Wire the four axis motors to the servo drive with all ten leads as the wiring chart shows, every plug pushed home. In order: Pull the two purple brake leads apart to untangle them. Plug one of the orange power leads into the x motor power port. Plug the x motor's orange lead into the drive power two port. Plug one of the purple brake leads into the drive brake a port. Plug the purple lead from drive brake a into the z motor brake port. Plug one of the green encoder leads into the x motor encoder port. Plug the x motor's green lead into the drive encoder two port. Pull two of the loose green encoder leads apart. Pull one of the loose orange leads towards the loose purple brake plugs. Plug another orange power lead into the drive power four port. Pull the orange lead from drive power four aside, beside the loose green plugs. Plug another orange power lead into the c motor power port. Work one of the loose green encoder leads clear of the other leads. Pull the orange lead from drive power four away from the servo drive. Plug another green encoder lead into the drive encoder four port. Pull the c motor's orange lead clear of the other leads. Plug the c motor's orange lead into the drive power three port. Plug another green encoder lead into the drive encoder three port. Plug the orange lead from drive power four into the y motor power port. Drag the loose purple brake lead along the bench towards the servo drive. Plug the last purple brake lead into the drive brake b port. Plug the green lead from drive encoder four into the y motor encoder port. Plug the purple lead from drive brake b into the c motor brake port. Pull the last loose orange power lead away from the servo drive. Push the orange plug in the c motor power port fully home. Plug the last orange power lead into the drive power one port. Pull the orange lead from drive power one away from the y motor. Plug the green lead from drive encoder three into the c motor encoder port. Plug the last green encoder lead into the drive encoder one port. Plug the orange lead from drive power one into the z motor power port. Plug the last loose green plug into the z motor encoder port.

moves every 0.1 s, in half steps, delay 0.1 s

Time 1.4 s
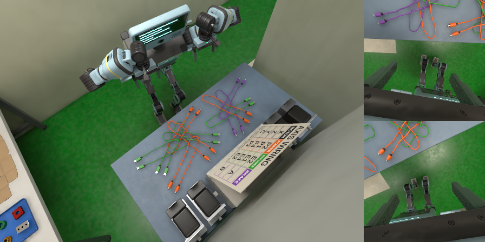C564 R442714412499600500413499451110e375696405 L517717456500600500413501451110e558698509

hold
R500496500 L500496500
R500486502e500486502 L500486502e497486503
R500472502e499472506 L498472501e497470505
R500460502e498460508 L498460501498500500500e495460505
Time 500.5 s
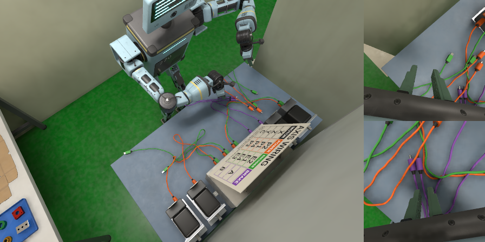C564 R550784430534594501505500400014e465733390 L596759476541591490474500403031e586705558

hold
hold
hold
R500504500
R502510500
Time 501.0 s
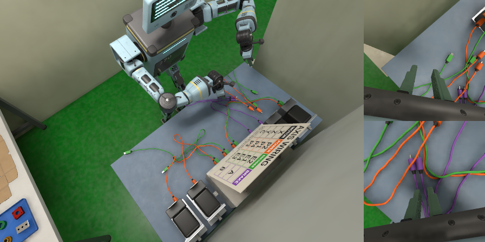C564 R550784431534594502505500400014e465733390 L596759476541591490474500403031e586705558

R502518500500500502500
R501524502501500504500
R503528505
R503530505500500502500
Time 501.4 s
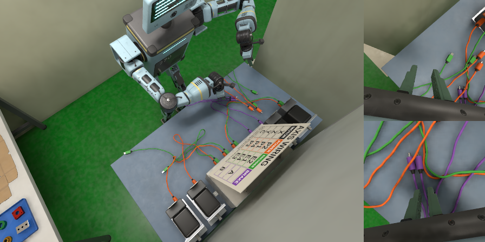C564 R551789431532595502504501400014e465735392 L596759476541591490474500403031e586705558

R503532503500500502500
R502532500500500502500
R500528500
R500522500
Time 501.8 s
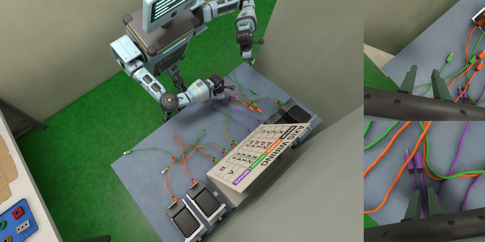C564 R551796431531595502505500400014e466738394 L596759476541591490474500403031e586705558

R500514500
R500508500
R500508500500500500486
hold
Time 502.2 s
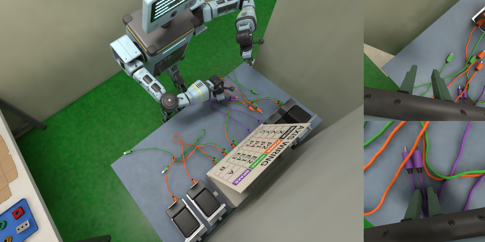C564 R551797432531595502505500400010e466739394 L595759476541591490474500403031e586705558

hold
hold
hold
hold
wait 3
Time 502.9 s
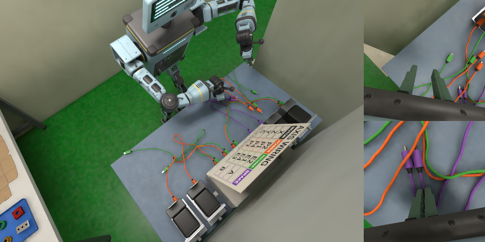C564 R551798432531595502505500400004e466739395 L595759476541591490474500403031e586705558

hold
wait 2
R496500499
R490496500
R480492499e489490485
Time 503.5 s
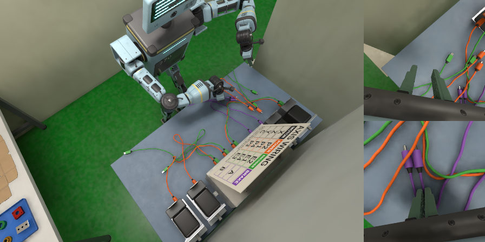C564 R550798432531595502505500400004e465740394 L596759476541591490474500403031e586705558

R474486498500502500500
R470474497500504500500
R469464492500508500500
R467454490500510500500
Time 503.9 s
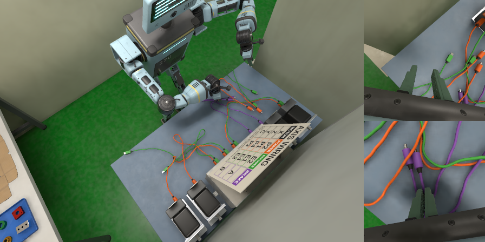C564 R544792431531595500501500400004e461737389 L596759476541591490474500403031e586705558

R468448488501514502500
R468452478500516502500
R466464469500520502500
R465480458501524502500
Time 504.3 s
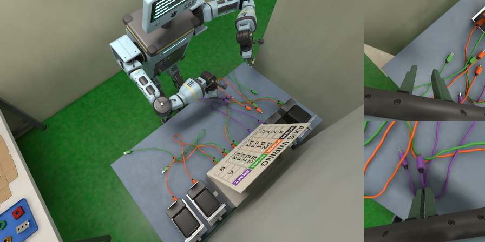C564 R536783426530595496489500401004e456733384 L596759476541591490474500403031e586705558

R465492448501526502500e464492472
R465498442500526502500e461492474
R463498441500526502500e459496475
R462498443501528502500e458498479
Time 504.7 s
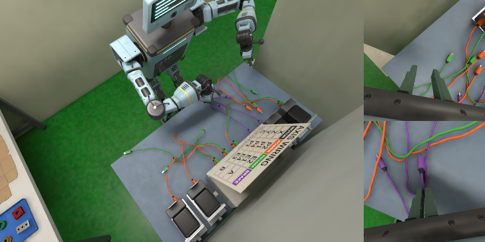C564 R530781415528596492472500404004e450732379 L596759476541591490474500403031e586705558

R464504444501528502500e461500482
R467514449501526502500
R468526455501524504500
R474536463500520502500
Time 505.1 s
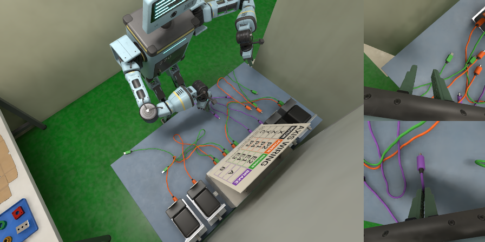C564 R521784402523596487451500413004e439733375 L596759476541591490474500403031e586705558

R478544472500516502500
R483546486501510502500
R486542497
R490536500500502500500
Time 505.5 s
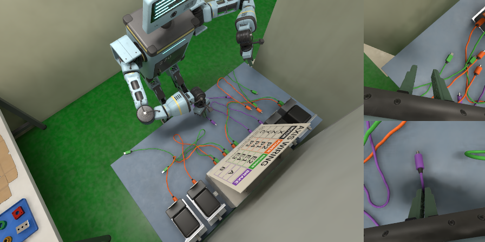C564 R518793399521597486444500417004e436736375 L596759476541591490474500403031e586705558

R493528502500502500532
R497518503
R497510503
hold
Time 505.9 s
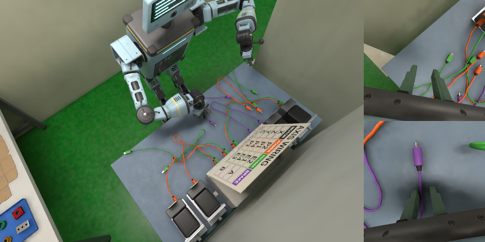C564 R516798399521597486443500418037e434740376 L596759476541591490474500403031e586705558

R500500500500500500495
R502496499499500498500
R505492497
R508478494496500493500e499484494
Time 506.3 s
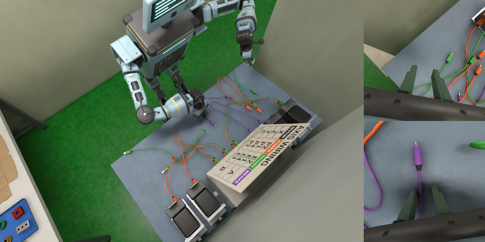C564 R517797399522596485443500418032e434740375 L596759476541591490474500403031e586705558

R513464491491500487500
R517452488489500485500
R520450486489500485500
R517460490491500487500
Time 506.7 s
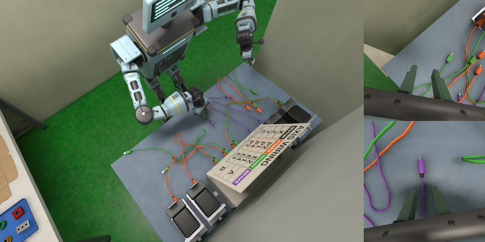C564 R520788397532592478443500418032e433736374 L595759476541591490474500403031e586705558

R512474493492500490500
R505486497
hold
hold
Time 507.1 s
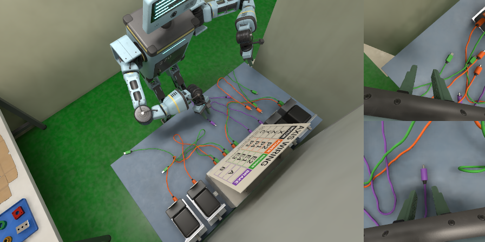C564 R522784396536590475443500418032e433735373 L596759476541591490474500403031e586705558

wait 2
R510502494499506498500
R520504486497512495500
R528508480496514493500
R530512479494514492500
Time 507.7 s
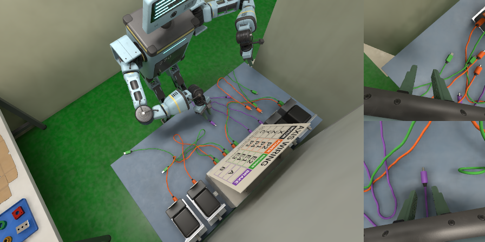C564 R524785394536589473440500420032e435735374 L595759476541591490474500403031e586705558

R521516482495510495500
R510514492
R503508497500502500500
hold
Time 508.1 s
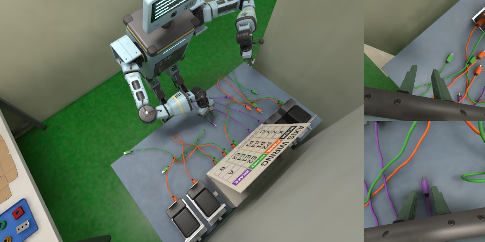C564 R528788391537587467434500425032e438738376 L596759476541591490474500403031e586705558

hold
R502506499500500500496
R505514495e504500501
R508524494e505504503
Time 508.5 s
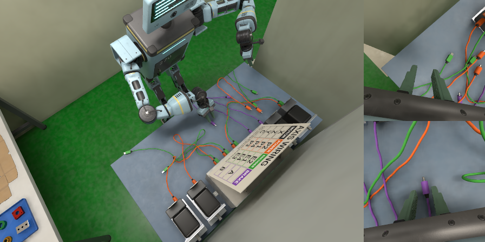C564 R529789390537587467434500425028e438738376 L596759476541591490474500403031e586705558

R508530492e504510507
R505532495e502514507
R505528495e502512507
R503522497e503510505
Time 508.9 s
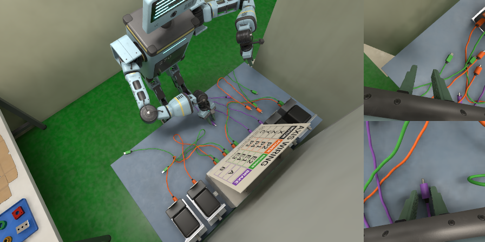C564 R530795389537587467434500425028e439741378 L596759476541591490474500403031e586705558

R502514499498502500500
hold
hold
hold
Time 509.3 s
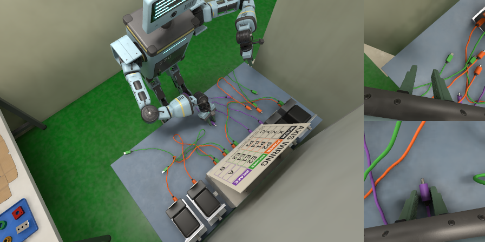C564 R531798389537587466433500426028e439741378 L596759476541591490474500403031e586705558

R499500498500500500473
hold
R500500500
hold
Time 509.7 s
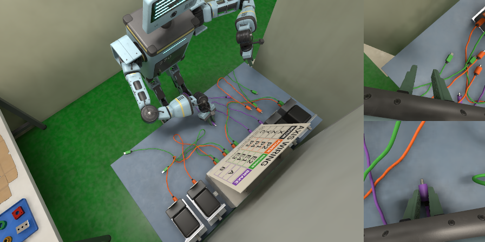C564 R531798389537587466433500426017e439741378 L596759476541591490474500403031e586705558

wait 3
R497494503
R492484506
R489464503
R488446497
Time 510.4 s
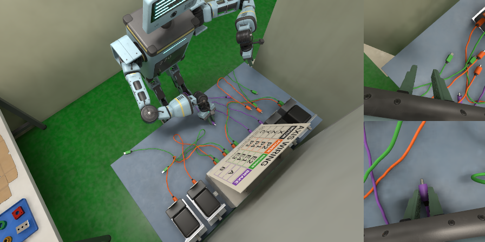C564 R529795389537587466433500426016e438740377 L596759476541591490474500403031e586705558

R486426480
R485414461500502500500e479450476
R483414444502504500500e473446475
R480424431502504500500e468454478
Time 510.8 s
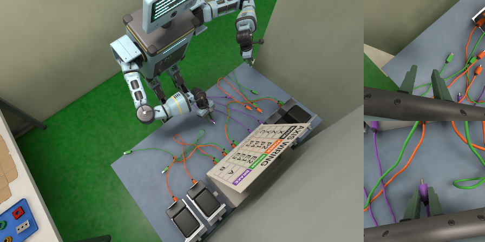C564 R527781385537587466433500426016e435733374 L596759476541591490474500403031e586705558

R475446416500506500500e461466482
R472468405500506500500e456478485
R470488396500506500500e457486489
R469498391500506500500e461492492
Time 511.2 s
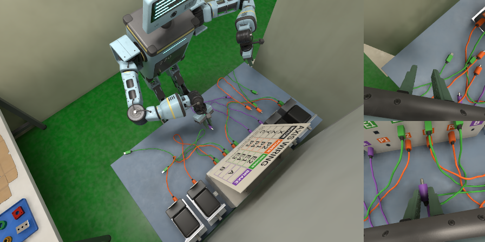C564 R521769364535587465429500429016e424725369 L595759476541591490474500403031e586705558

R470500388498508500500e467492494
R469508391498508500500
R471522400500506500500
R473540409500504500500
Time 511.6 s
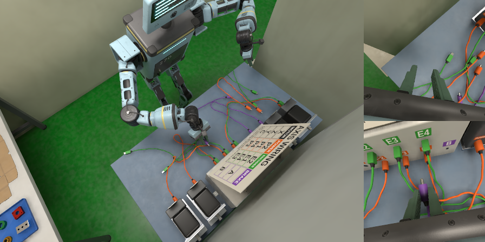C564 R515770343533587463426500433016e420724368 L596759476541591490474500403031e586705558

R478564421499504498500
R486576431
R497570444500502500500
R509554455
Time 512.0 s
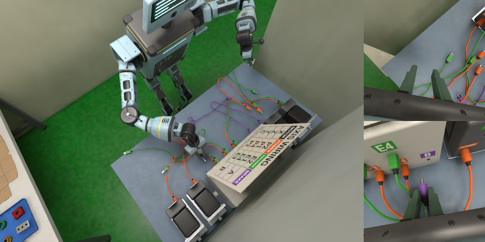C564 R511782325533587463424501435016e419729369 L595759476541591490474500403031e586705558

R515534473e533506508
R512520484498500500500
R508506494
hold
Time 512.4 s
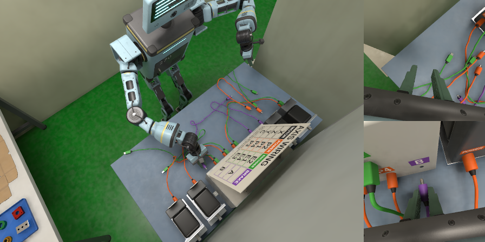C564 R513791318532587462424500435016e426732371 L596759476541591490474500403031e586705558

R500500500
hold
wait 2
R500500498
R503498495
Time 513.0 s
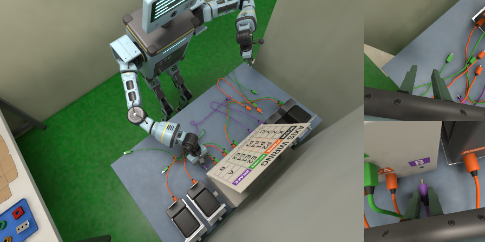C564 R513791318532587462424500435016e426732371 L596759476541591490474500403031e586705558

R506498491
R505498489
R505498489
R505498489
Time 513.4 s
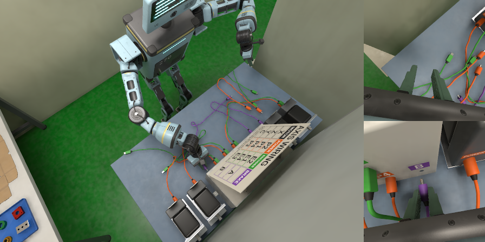C564 R514791316532587462424500435016e427732371 L596759476541591490474500403031e586705558

R504498491498500500500
R504498491
R506500491
R506500491
